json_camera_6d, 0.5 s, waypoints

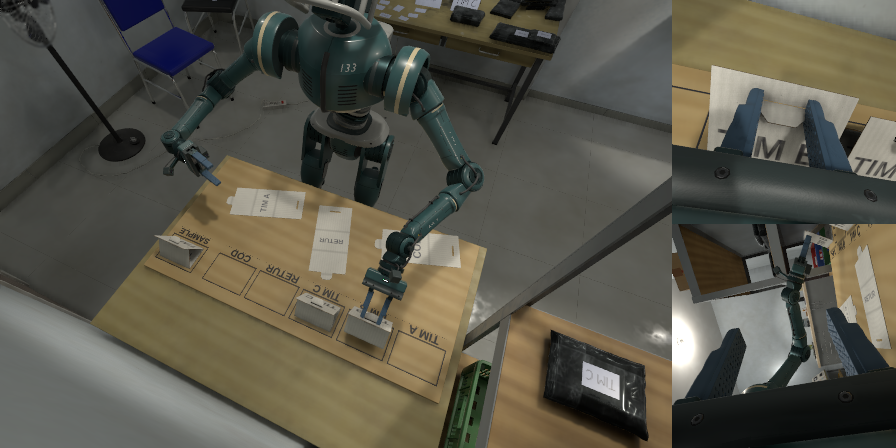R -384 -156 1072, 75 56 -35, 1 52 85, 70. L 96 249 927, -37 93 2, -91 -36 21, 35. Base. Camera 1050, 0 -52 -85
{"right": {"position": [-0.384, -0.156, 1.072], "rotation": [-0.658, 0.645, -0.389, 0.007, 0.521, 0.853], "gripper": 0.070}, "left": {"position": [0.096, 0.249, 0.927], "rotation": [-0.201, -0.059, -0.978, -0.909, -0.362, 0.208], "gripper": 0.035}, "base": [0.000, 0.000, 0.000]}

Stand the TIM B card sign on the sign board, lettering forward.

{"right": {"position": [-0.384, -0.156, 1.072], "rotation": [-0.657, 0.645, -0.389, 0.007, 0.522, 0.853], "gripper": 0.070}, "left": {"position": [0.090, 0.278, 0.954], "rotation": [-0.202, -0.061, -0.978, -0.908, -0.362, 0.210], "gripper": 0.031}, "base": [0.000, 0.000, 0.000]}
